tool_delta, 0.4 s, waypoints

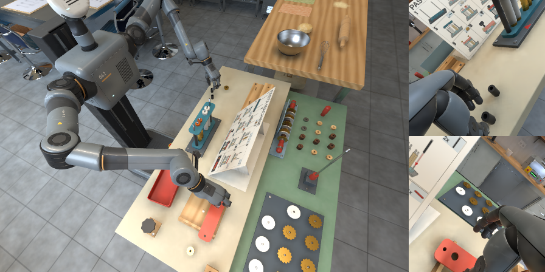R 5 727 181, -1 100 0, 90 1 -43, 70, tips 17 4 123, 27 90 125, 6 90 125, -13 40 67. L 8 805 881, 0 100 1, -67 -1 75, 31, tips 16 -23 123, 26 -70 124, 6 -70 125, -13 -40 67. Base. Camera 857, -4 85 53, 100 5 0

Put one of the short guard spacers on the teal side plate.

R500500500500500500501t500501500i500500500m500500500r500500500 L502498521501500500487t500493500i500506500m500508500r500500500 B500500500
